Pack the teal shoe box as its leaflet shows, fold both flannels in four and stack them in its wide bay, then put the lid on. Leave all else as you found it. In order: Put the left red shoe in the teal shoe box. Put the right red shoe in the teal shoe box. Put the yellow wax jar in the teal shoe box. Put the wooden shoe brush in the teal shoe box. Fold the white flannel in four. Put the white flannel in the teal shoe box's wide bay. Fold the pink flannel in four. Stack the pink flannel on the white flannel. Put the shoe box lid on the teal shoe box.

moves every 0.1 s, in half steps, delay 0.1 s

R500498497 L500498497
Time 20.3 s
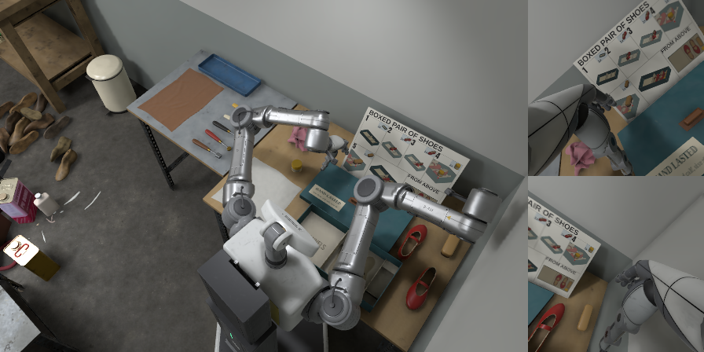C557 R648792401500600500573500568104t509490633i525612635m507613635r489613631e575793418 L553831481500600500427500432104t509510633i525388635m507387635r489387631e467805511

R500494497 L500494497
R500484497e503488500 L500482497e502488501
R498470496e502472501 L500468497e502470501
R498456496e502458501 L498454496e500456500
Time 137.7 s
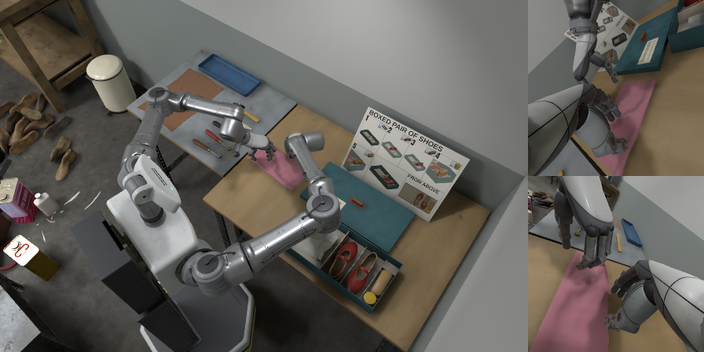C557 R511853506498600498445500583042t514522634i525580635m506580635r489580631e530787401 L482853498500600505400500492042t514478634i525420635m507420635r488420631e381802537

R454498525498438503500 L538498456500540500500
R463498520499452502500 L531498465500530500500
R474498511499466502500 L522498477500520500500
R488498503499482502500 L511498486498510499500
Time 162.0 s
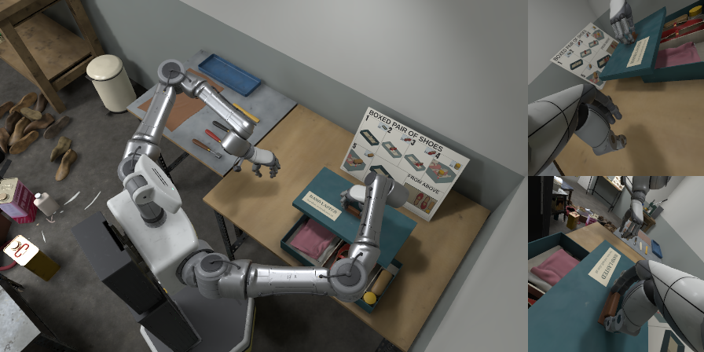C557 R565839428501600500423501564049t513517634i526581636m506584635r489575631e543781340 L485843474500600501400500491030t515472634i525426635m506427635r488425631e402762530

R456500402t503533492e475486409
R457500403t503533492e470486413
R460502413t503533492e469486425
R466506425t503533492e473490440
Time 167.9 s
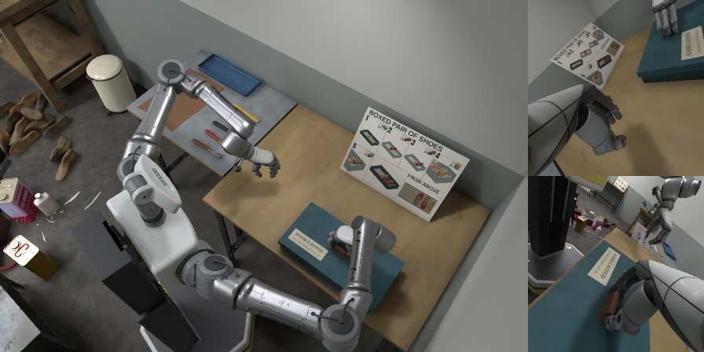C557 R553851396499600498424501565045t513519634i526583636m506578634r489575631e534780310 L485843474500600501400500491030t515472634i525426635m506427635r488425631e402762530

Rr500501500
Rt500499500i500502500m500501500r500502500
Rm500501500
Rt500497500i500505500m500504500r500504500
Rt499494500i500507500m500508501r500509500
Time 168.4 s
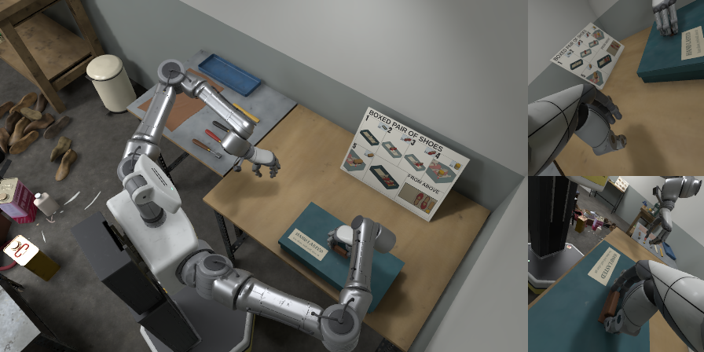C557 R553851396499600498423501564049t513517634i526584636m506579634r489577631e534780310 L485843474500600501400500491030t515472634i525426635m506427635r488425631e402762530

Rt499492500i499509499m500511501r500513500
Rt499495500i499505499m500510501r500512500
Ri499501500m500508501r500507500
Rm500503500
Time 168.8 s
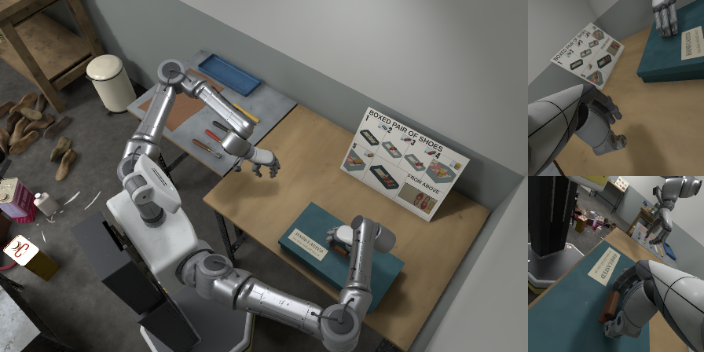C557 R553851396499600498423501564066t512509634i525593635m506591635r489591631e534780310 L485843474500600501400500491030t515472634i525426635m506427635r488425631e402762530

R497494500t500501500i500499500m501500500
R497476500m500499500
R496454499m500499500
R496434499
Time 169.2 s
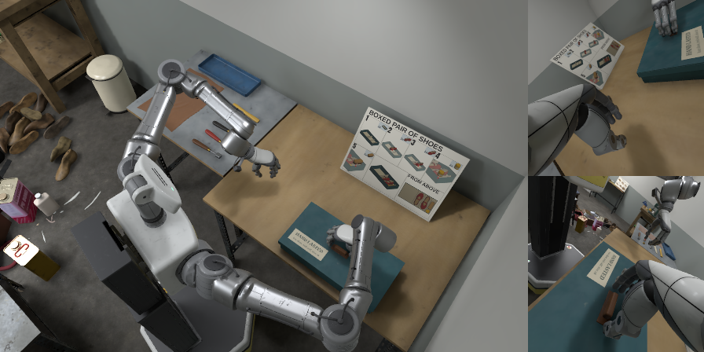C557 R553847396500600498424501564065t512510634i525592635m506592635r489592631e534778309 L485843474500600501400500491030t515472634i525426635m506427635r488425631e402762530

R497420500
R499410502
R499408502
R497426500e500474510
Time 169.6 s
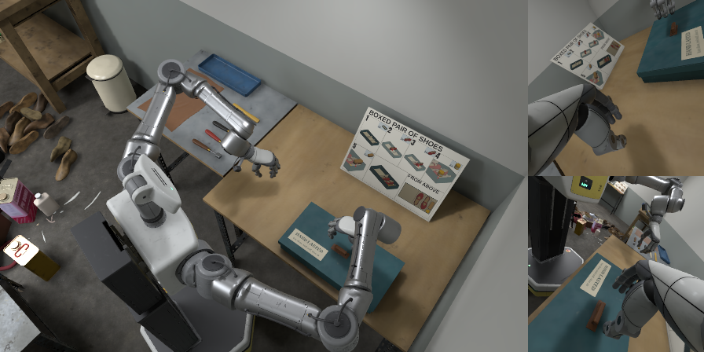C557 R553831396500600498423501564065t512510634i525592635m506592635r489592631e533774308 L485843474500600501400500491030t515472634i525426635m506427635r488425631e402762530

R497450500
R497474500
hold
hold
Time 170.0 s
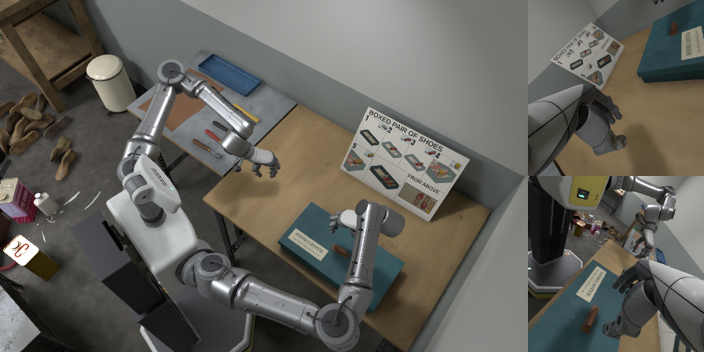C557 R553822396500600498423501564065t512510634i525592635m506592635r489592631e532770309 L485843474500600501400500491030t515472634i525426635m506427635r488425631e402762530

hold
hold
hold
hold
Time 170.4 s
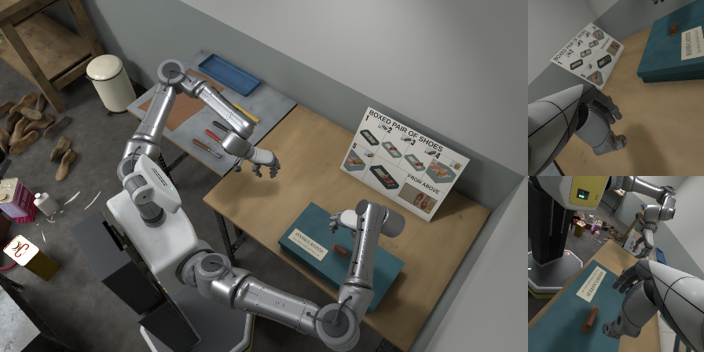C557 R553822396499600498423501564065t512510634i525592635m506592635r489592631e532770309 L485843474500600501400500491030t515472634i525426635m506427635r488425631e402762530

hold
hold
hold
hold
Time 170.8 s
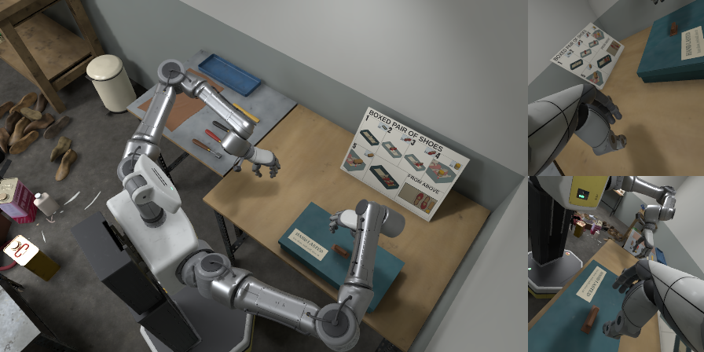C557 R553822396499600498423501564065t512510634i525592635m506592635r489592631e532770309 L485843474500600501400500491030t515472634i525426635m506427635r488425631e402762530

done
